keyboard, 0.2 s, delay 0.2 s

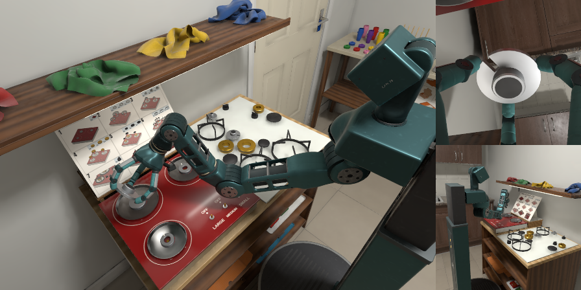R -304 604 485, -60 54 -59, 27 -56 -78, 74, tips 0 -46 152, 39 23 153, -39 22 152. Base. Camera 834, -4 67 74, 100 6 0

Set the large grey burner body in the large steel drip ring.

> a7 f6 w1 i6 q5 l1 x15
